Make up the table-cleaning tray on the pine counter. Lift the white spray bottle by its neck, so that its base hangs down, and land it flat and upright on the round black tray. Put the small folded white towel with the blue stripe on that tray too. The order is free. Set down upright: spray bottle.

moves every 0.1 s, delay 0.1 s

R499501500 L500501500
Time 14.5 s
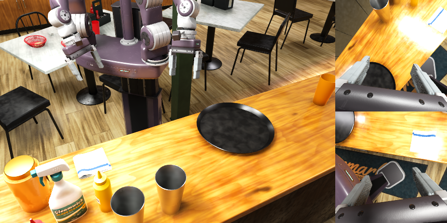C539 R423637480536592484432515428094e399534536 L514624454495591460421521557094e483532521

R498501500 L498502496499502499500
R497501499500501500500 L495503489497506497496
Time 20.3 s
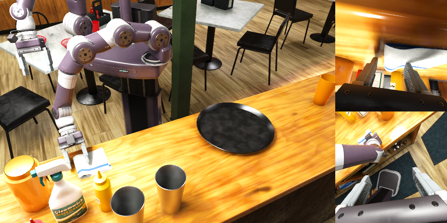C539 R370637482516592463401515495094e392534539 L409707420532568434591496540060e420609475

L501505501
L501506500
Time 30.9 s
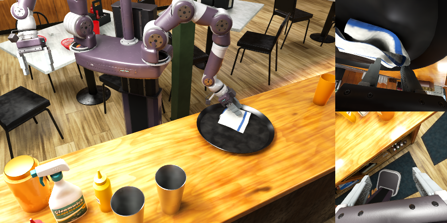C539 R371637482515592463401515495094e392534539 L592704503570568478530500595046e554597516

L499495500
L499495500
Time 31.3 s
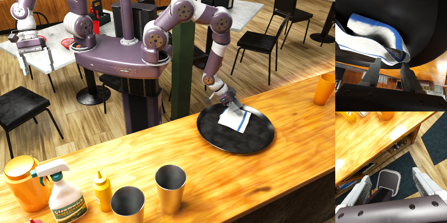C539 R371637482515592463401515495094e392534539 L592702502570568478530500595046e553595516

hold
hold
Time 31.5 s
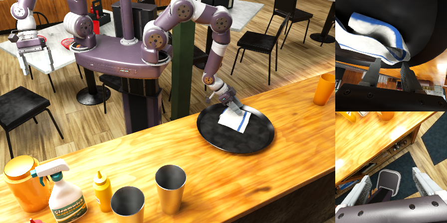C539 R371637482515592463401515495094e392534539 L592702503570568478530500595046e553595516

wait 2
L498500499
hold
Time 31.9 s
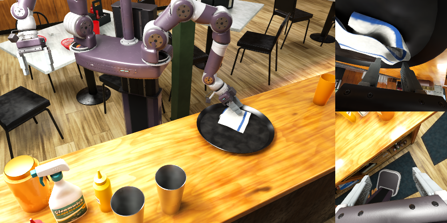C539 R371637482515592463401515495094e392534539 L592702503570568478530500595046e553595516

L498501499
hold
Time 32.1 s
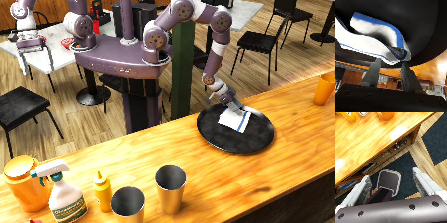C539 R371637482515592463401515495094e392534539 L591702502570568478530500595046e553594516

hold
hold
L497492501
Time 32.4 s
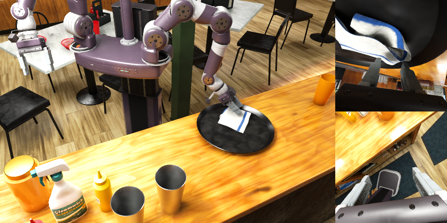C539 R371637482515592463401515495094e392534539 L591702502570568478530500595046e553595516

L495482501
L491469499
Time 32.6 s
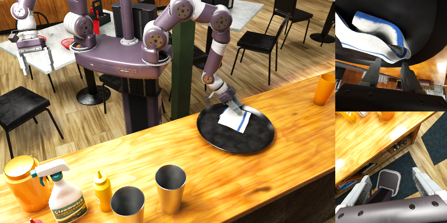C539 R371637482515592463401515495094e392534539 L591698502570568478530500595046e552591516

L486461495499501499500
L477465482499503499500
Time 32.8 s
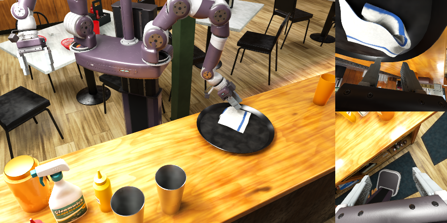C539 R371637482515592463401515495094e392534539 L588690502570568478530500595046e549583515

L469475469499505499500
L465486459498506498500e488488465
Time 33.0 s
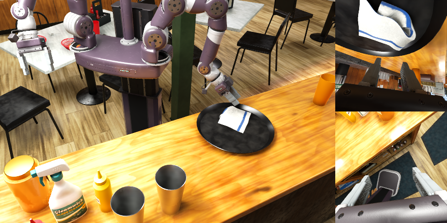C539 R370637482515592463401515495094e392534539 L581684496569567475533501594046e545577510

L464492455498507497500e488497459
L464495454498508497500e484500455
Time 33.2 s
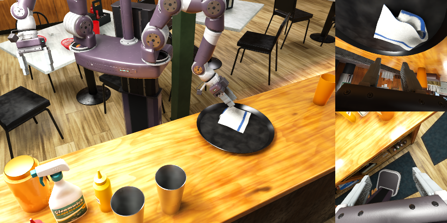C539 R370637482515592463401515495094e392534539 L576682489570566472536501593046e544577507

L463495454497508498500e479500454
L463495455497508498500e473500452
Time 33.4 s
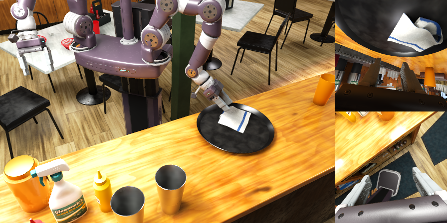C539 R371637482515592463401515495094e392533539 L568681480569565467541502591046e541577497

L462495456498509497497e466499451
L462495458498508497500e459499453
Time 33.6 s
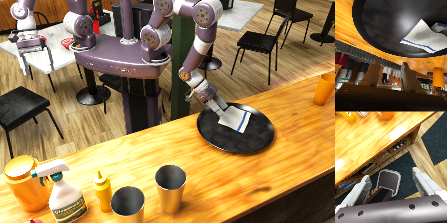C539 R371637482515592463401515495094e392533539 L558680468568562461548503588046e532578481

L461494458497508498500e452497456
L460494459497508498500e447496462
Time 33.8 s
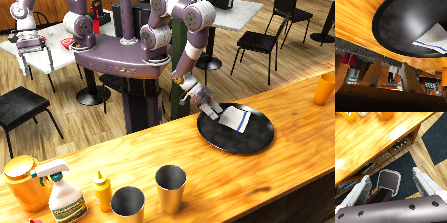C539 R371637482515592463401515495094e392534539 L552679461567561458551503586046e527578476

L459495460498508498500e444495468
L458495461498508498500e443495475
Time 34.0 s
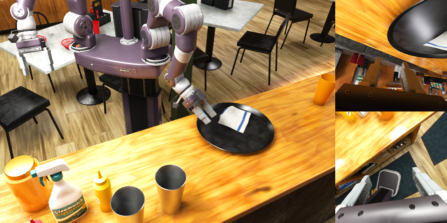C539 R370637482515592463401515495094e392533539 L541677451565559452557504582043e510577465

L456494461497509498500
L456494463497509497500
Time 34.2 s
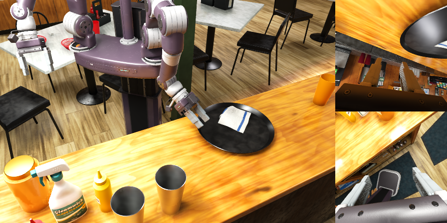C539 R370637482515592463401515495094e391533538 L532675443563557447562505579043e498576460

L456495464498508497500
L455495465498508498500
